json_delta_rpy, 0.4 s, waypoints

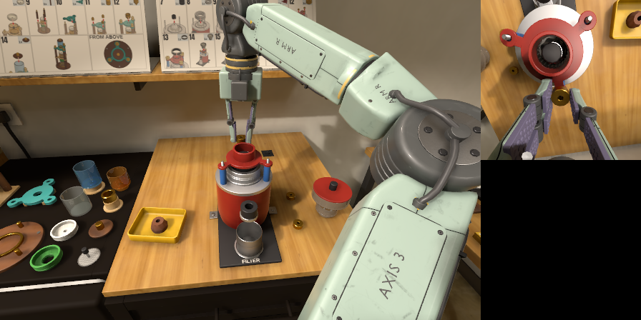R 728 -12 209, -1 0 -100, 11 99 0, 23. Base. Head -1 35. Camera 244 -2 475, 82 -1 -57, -2 -100 0

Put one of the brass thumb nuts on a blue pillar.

{"arm": {"position": {"x": 0.0, "y": -0.1, "z": -0.9}, "rotation": {"roll": 0.0, "pitch": 0.0, "yaw": 23.1}, "grip": 0.32}, "head": {"pan": -0.1, "tilt": -0.1}}
